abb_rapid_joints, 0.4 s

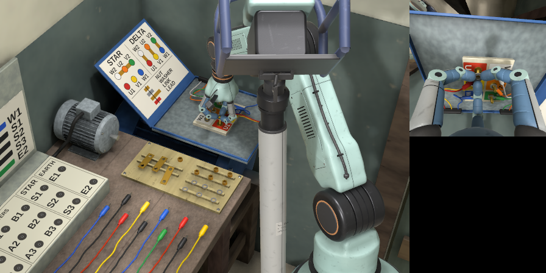R joints -6 29 87 -1 52 -8, 528 64 39, 0 1 -100, 97 25 1, 12, tips 0 -13 133, 13 7 133, -12 7 133. Torso joints 166. Base. Camera -847 685 1344, 68 -28 -67, -37 -93 2
MoveAbsJ [-6.4,29.3,87.4,-0.6,51.9,-8.1], vmax, fine, tool0;
g_MoveTo 11.6;
Set_thumb [0.0,-13.0,132.6];
Set_index [12.6,7.0,132.6];
Set_middle [-12.2,7.0,132.9];
Set_torso [165.8];
Set_base [0.0,0.0,0.0];

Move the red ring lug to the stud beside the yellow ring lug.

MoveAbsJ [-6.3,29.9,87.6,-0.6,51.2,-8.2], vmax, fine, tool0;
g_MoveTo 0.0;
Set_thumb [0.0,-11.0,131.5];
Set_index [7.7,4.1,128.8];
Set_middle [-9.2,6.6,131.6];
